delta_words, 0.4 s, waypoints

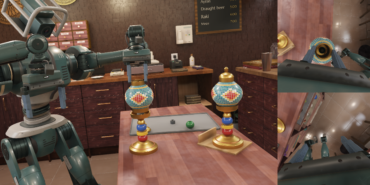R -315 181 808, 0 100 0, -64 0 -77, 110. L -15 136 1006, -4 90 -44, -100 0 10, 53. Base. Camera 430, -2 18 98, 100 8 0

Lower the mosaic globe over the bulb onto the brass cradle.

R right 0 tipaway 0 L left 1 down 5 tipaway 0 close 8 B500500500
